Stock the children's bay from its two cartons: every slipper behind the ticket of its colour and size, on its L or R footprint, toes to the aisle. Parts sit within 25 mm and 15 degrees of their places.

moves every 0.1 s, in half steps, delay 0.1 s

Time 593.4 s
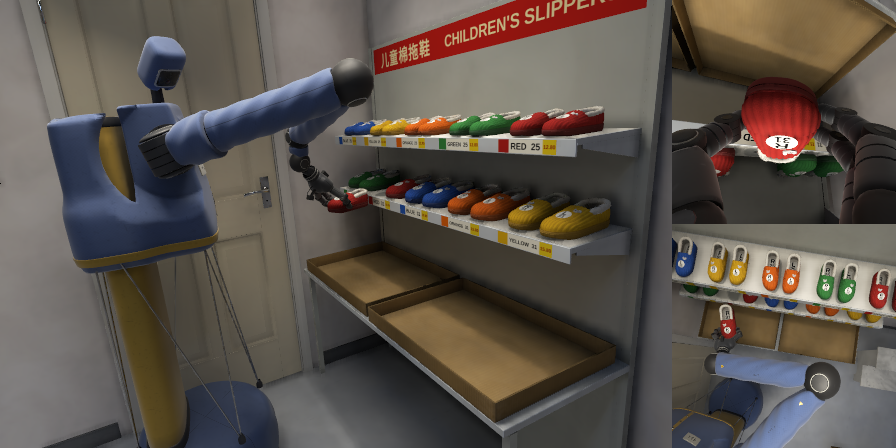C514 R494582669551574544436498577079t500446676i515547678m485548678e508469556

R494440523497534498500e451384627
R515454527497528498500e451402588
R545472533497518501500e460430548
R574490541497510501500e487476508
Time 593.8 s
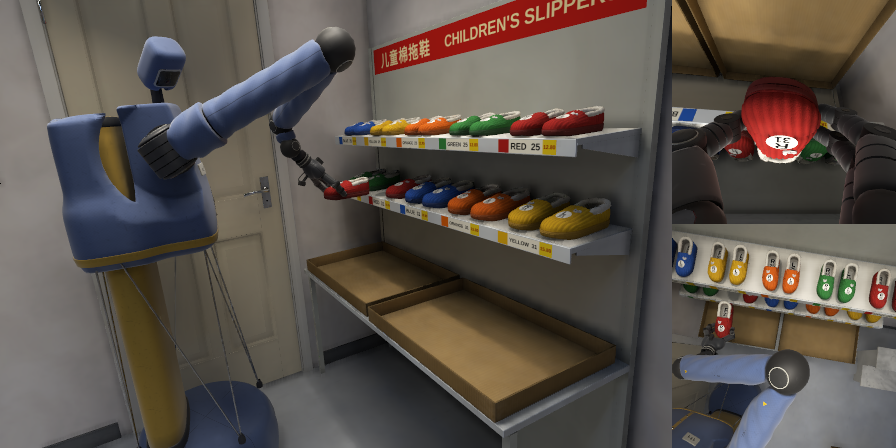C514 R495571674560574531455499589079t500446676i515547678m485548678e499448577

R591500544e512520482
R597506545e523540477
R596506547e528552478
R594506547501498498500e531564480
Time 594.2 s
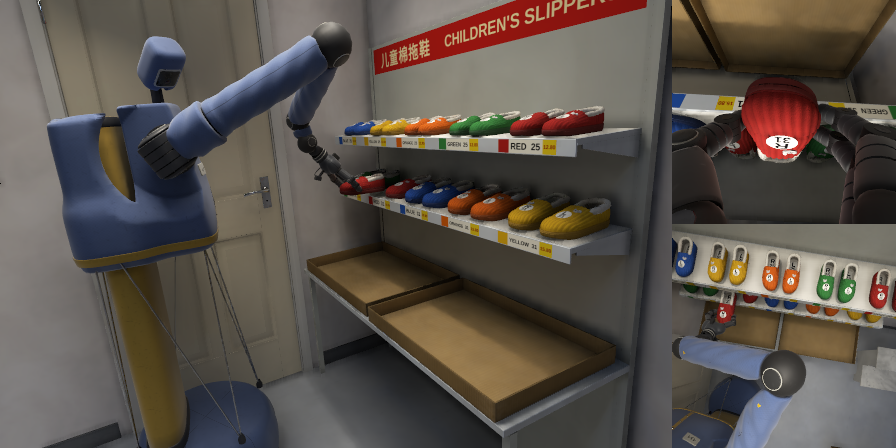C514 R515571684560575528458500591079t500446676i515547678m485548678e502453574

R594506547e526558487
R595504546e518546498
R585508542e515540503
R571512534e514538505
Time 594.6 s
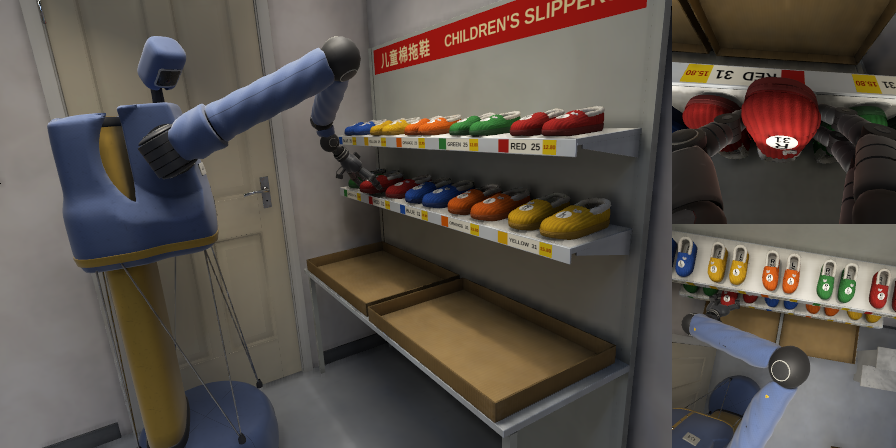C514 R536573694560575528457500590079t500446676i515547678m485548678e505462574

R549516524
R529516515
R512512508
hold
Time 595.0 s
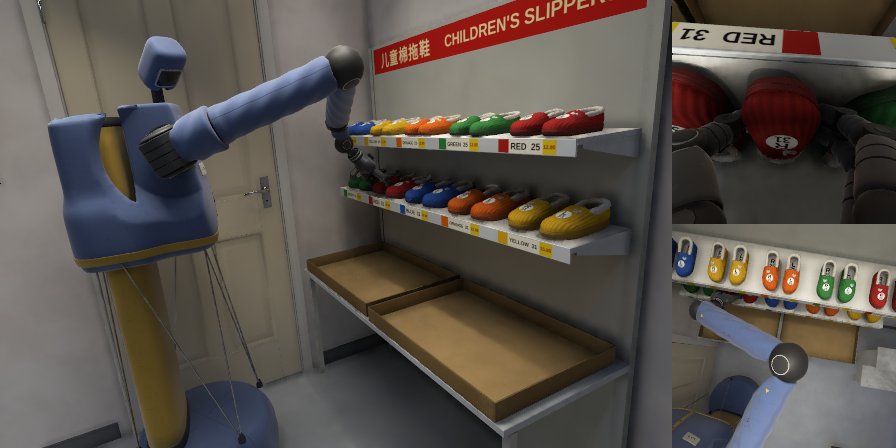C514 R546577698560574529457499590079t500446676i515547678m485548678e507467575

R499500502
hold
Rt500518498i500486498m500484498
Rt500509500i500493500m500492500
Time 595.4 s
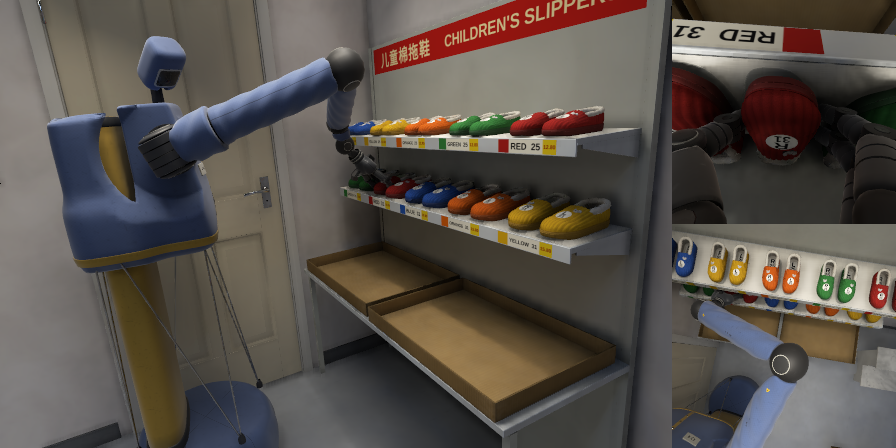C514 R546577698560574530457499590079t500446676i515547678m485548678e507467575

Rt500499500i500500501m500500501
Rt500499500i500502500m500502500
Rt500498500i500503500m500503500
Rt500497500m500503500
Ri500502500m500502500
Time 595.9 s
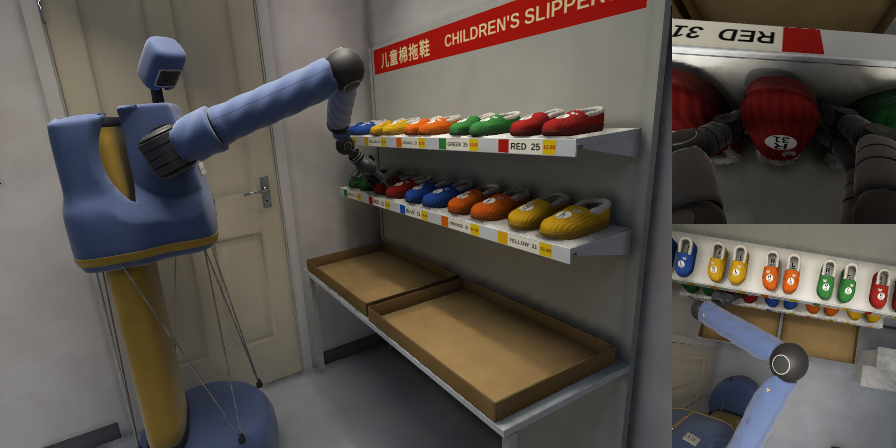C514 R546577698560574530457499590084t500444676i515550678m485550678e507467575

Rt500499500i500502500
Rt500502500
R487496498
R471492490i500503500m500502500
R449486479e495484489
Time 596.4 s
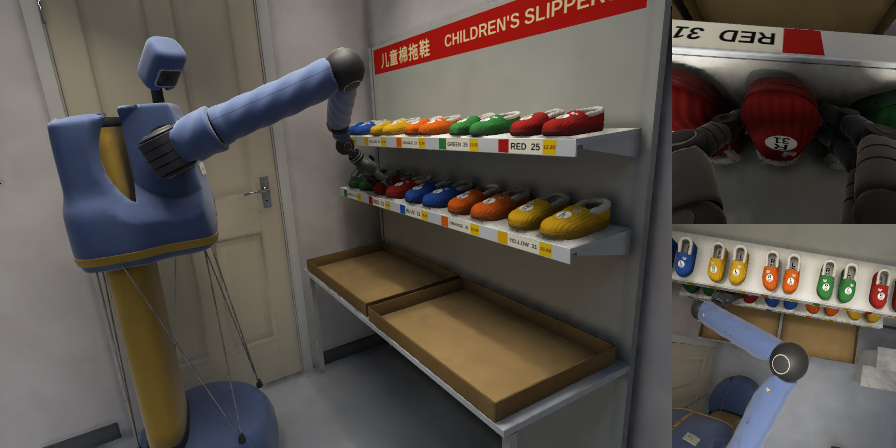C514 R545577698560574529457499590086t500443676i515551678m485552678e507467575

R425482468m500502500e491476492
R409478459e490472490
R401476456e487466491
R403474457
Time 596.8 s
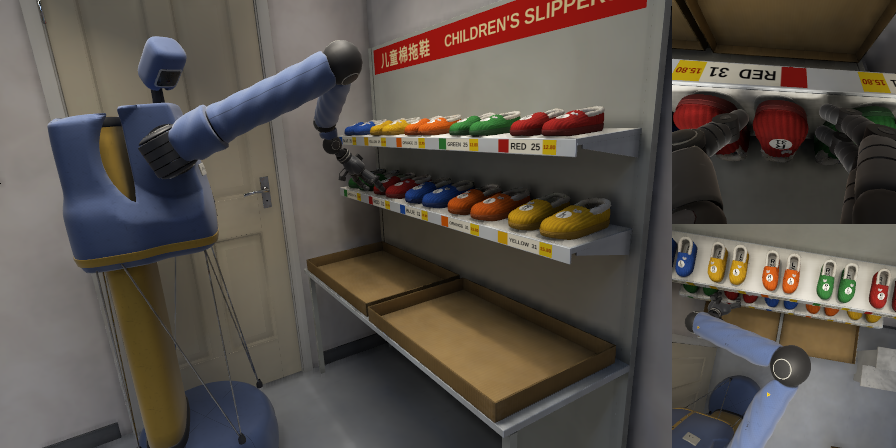C514 R529573690561574530457499590087t500444676i515554678m485553678e504459572

R406472460
R423474467
R445478477e485474507
R469486488e489480505
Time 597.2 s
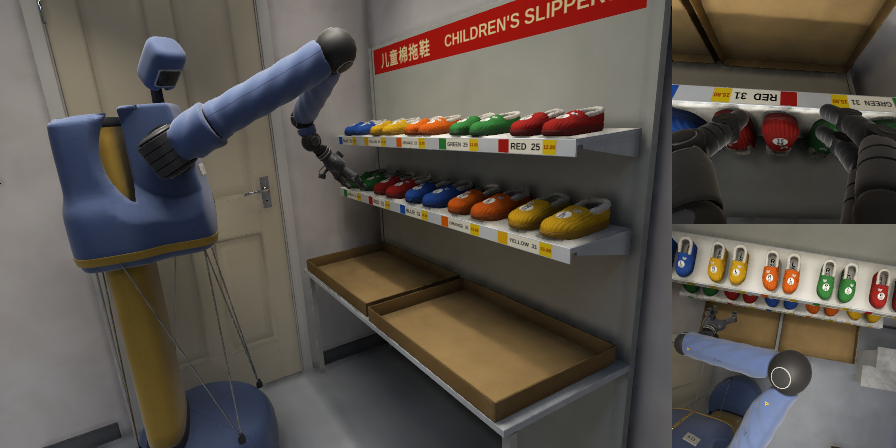C514 R511568682561574530457499590087t500444676i515554678m485554678e501452572

R487494498e496494502
Re501504498
hold
hold
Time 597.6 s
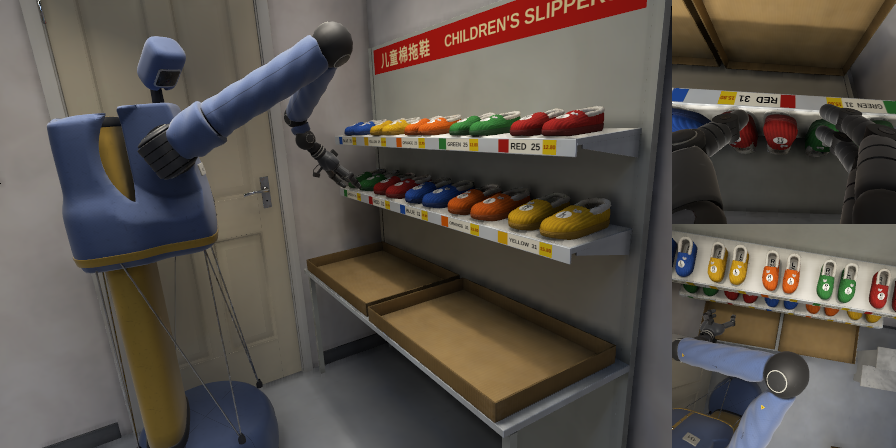C514 R509567681561574529457499590087t500444676i515554678m485554678e500450573

hold
hold
hold
hold
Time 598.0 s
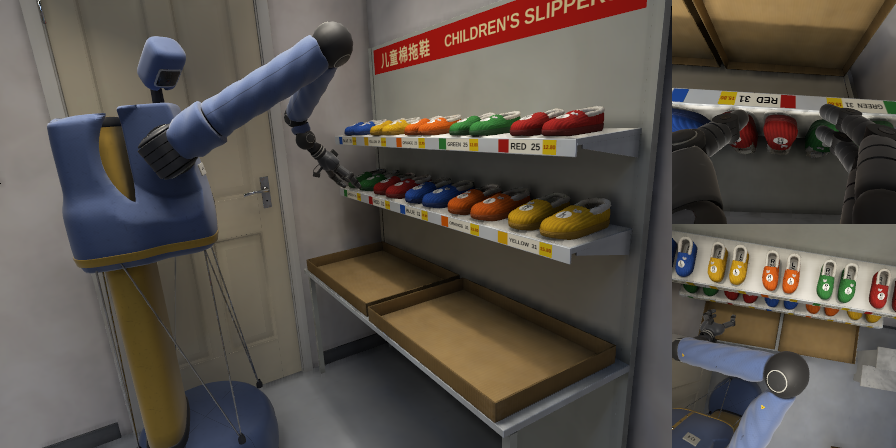C514 R509567681560574529457499590087t500444676i515554678m485554678e500450573

hold
hold
hold
hold
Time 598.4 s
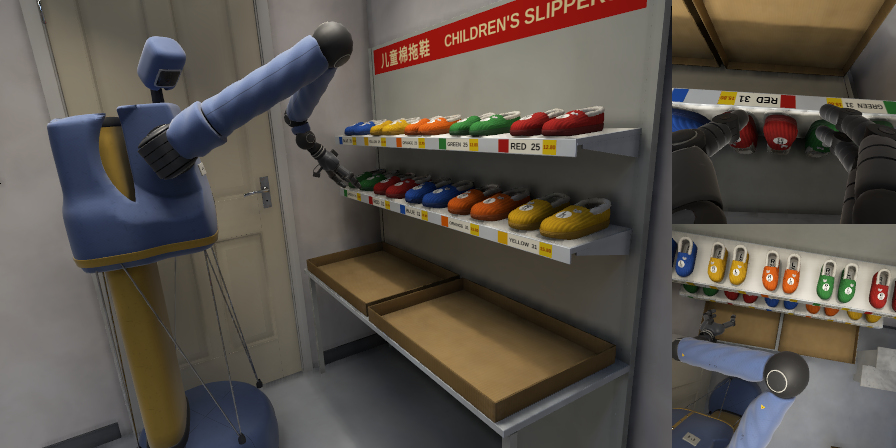C514 R509567681560574529457499590087t500444676i515554678m485554678e500450573

done
